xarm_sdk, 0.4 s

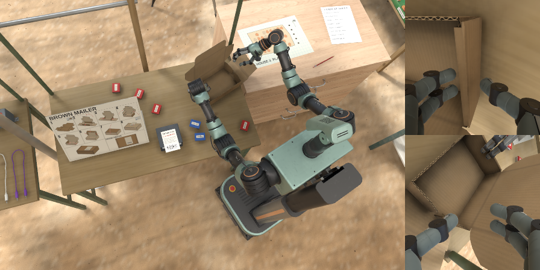R 659 -134 162, 21 69 -69, 49 53 69, 39, tips 0 -27 144, 12 30 146, -12 30 146. L 643 115 64, 21 -28 -94, 0 96 -29, 28, tips 0 18 145, 12 -28 146, -12 -26 147. Base. Camera 40 595 1601, 24 -22 -95, -54 -84 6
right.set_servo_cartesian([658.8, -134.4, 161.9, 135.1, -13.3, 150.2])
right.set_gripper_position(266)
right.move_thumb(0.0, -26.9, 144.3)
right.move_index(11.5, 29.8, 146.0)
right.move_middle(-11.5, 29.7, 146.1)
left.set_servo_cartesian([642.5, 115.4, 64.3, -162.7, 11.3, -176.2])
left.set_gripper_position(189)
left.move_thumb(0.0, 17.9, 145.3)
left.move_index(11.5, -28.4, 146.3)
left.move_middle(-11.5, -26.0, 146.6)
base.move(0.0, 0.0, 0.0)

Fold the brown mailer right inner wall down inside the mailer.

right.set_servo_cartesian([670.8, -247.1, 142.0, 138.2, 5.5, 172.6])
right.set_gripper_position(308)
right.move_thumb(0.0, -32.0, 145.9)
right.move_index(11.5, 31.0, 146.9)
right.move_middle(-11.5, 30.9, 147.0)
left.set_servo_cartesian([645.2, 128.5, 90.2, -163.1, 5.7, -176.1])
left.set_gripper_position(176)
left.move_thumb(0.0, 22.5, 145.2)
left.move_index(11.5, -21.5, 146.3)
left.move_middle(-11.5, -21.4, 146.6)
base.move(0.1, 0.0, 0.0)
